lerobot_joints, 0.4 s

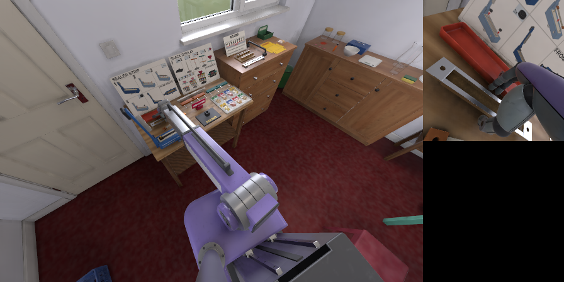R joints -10 79 226 -1 -42 -2, 840 152 24, 1 -3 -100, 98 20 0, 50, tips 15 15 122, 24 80 123, 7 80 123, -9 30 75, -18 32 67. Torso joints 664. Base. Camera 20 142 831, 49 -23 -84, -43 -90 0
{"j1.pos": -10.0, "j2.pos": 78.7, "j3.pos": 225.6, "j4.pos": -0.7, "j5.pos": -41.6, "j6.pos": -1.8, "grip.pos": 54, "thumb_x.pos": 15.2, "thumb_y.pos": 14.8, "thumb_z.pos": 122.5, "index_x.pos": 23.7, "index_y.pos": 79.8, "index_z.pos": 123.1, "middle_x.pos": 6.5, "middle_y.pos": 80.5, "middle_z.pos": 123.3, "ring_x.pos": -8.6, "ring_y.pos": 29.7, "ring_z.pos": 75.4, "little_x.pos": -18.0, "little_y.pos": 31.8, "little_z.pos": 66.5, "t1.pos": 664.2, "forward.pos": 0.0, "left.pos": 0.0, "turn_left.pos": 0.0}

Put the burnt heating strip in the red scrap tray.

{"j1.pos": -10.0, "j2.pos": 79.2, "j3.pos": 224.8, "j4.pos": -0.6, "j5.pos": -42.1, "j6.pos": -1.8, "grip.pos": 54, "thumb_x.pos": 15.3, "thumb_y.pos": 14.4, "thumb_z.pos": 122.5, "index_x.pos": 23.7, "index_y.pos": 80.0, "index_z.pos": 123.1, "middle_x.pos": 6.5, "middle_y.pos": 80.5, "middle_z.pos": 123.3, "ring_x.pos": -8.7, "ring_y.pos": 31.0, "ring_z.pos": 78.1, "little_x.pos": -18.0, "little_y.pos": 32.2, "little_z.pos": 70.6, "t1.pos": 664.3, "forward.pos": -0.1, "left.pos": -0.1, "turn_left.pos": 0.0}
